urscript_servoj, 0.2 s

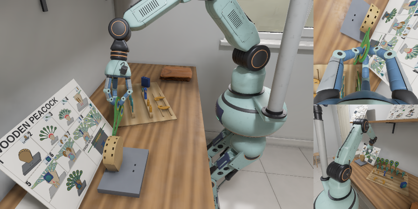R joints -22 31 83 25 51 9, 522 309 226, 3 41 -91, 100 -4 1, 13, tips 0 -16 146, 12 6 145, -12 6 146. Torso joints 283. Base. Camera 315 909 595, 8 -85 -52, -99 -10 2
servoj([-0.3790, 0.5442, 1.4477, 0.4341, 0.8925, 0.1535])
rq_move(231)
set_thumb([0.000, -0.016, 0.146])
set_index([0.012, 0.006, 0.145])
set_middle([-0.012, 0.006, 0.146])
set_torso([0.283])
set_base([0.000, 0.000, 0.0000])

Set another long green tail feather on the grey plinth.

servoj([-0.3795, 0.5425, 1.4514, 0.4347, 0.8901, 0.1530])
rq_move(187)
set_thumb([0.000, -0.025, 0.146])
set_index([0.023, 0.012, 0.146])
set_middle([-0.023, 0.012, 0.147])
